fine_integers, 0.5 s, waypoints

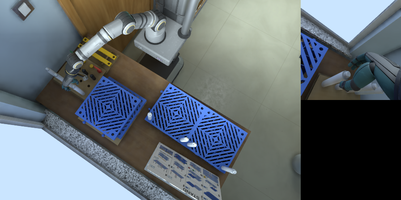R 656 -180 197, 0 0 -100, 94 -35 0, 45, tips 13 11 104, 18 67 105, 3 68 105. Base. Camera 675 377 1264, -18 -13 -98, -55 83 -1
65584,-17984,19725,-25815,-17829,-33,4452,1264,1066,10427,1824,6749,10527,349,6806,10536,0,0,0

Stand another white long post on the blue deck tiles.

65554,-18079,18085,-25826,-17842,-41,1732,1266,2410,10428,1756,5281,10533,351,5318,10542,7,-95,-1
